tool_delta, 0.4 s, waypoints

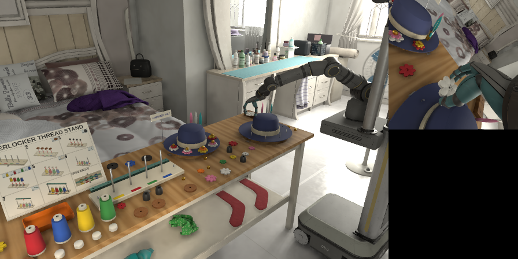R 318 612 1615, 0 100 0, -76 0 65, 50, tips 13 6 105, 20 69 106, 5 69 105. Base. Camera 784, -1 40 92, 100 2 0

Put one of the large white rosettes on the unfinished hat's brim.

R503484552500500497485t500514499i499494500m500492498 B500500500
